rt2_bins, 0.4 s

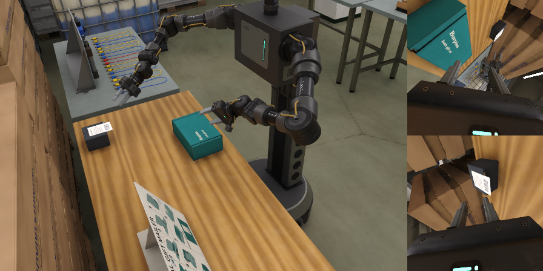R 739 -310 176, 85 23 -48, -50 3 -87, 36. L 441 94 200, 50 -71 -49, 53 -20 83, 63. Base. Camera 1002 1252 1117, -33 -71 -62, -88 47 -7

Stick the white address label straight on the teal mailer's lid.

0 145 139 90 129 85 141 172 128 128 128 128 128 128 108 128 128 128
